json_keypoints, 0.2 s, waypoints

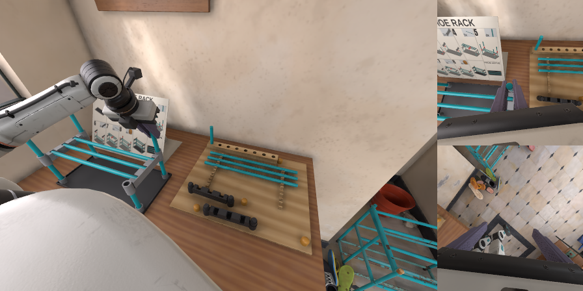R 299 -421 265, 0 0 -100, -57 -82 -1, 128. L 357 535 226, 40 26 -88, 54 -84 0, 15. Base. Head 40 40. Camera 134 53 575, 59 49 -64, 64 -77 0
{"right": {"points": [298.7, -421.8, 385.3, 341.4, -360.5, 265.7, 256.9, -482.0, 264.9]}, "left": {"points": [309.1, 503.5, 331.5, 366.6, 520.2, 226.1, 347.9, 549.4, 226.2]}, "base": [0.0, 0.0, 0.000], "head": [0.699, 0.696]}

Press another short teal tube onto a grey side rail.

{"right": {"points": [300.1, -420.2, 386.1, 342.6, -359.1, 266.3, 258.1, -480.6, 265.8]}, "left": {"points": [309.9, 504.1, 330.5, 370.6, 515.8, 225.1, 345.4, 555.1, 225.2]}, "head": [0.696, 0.696]}
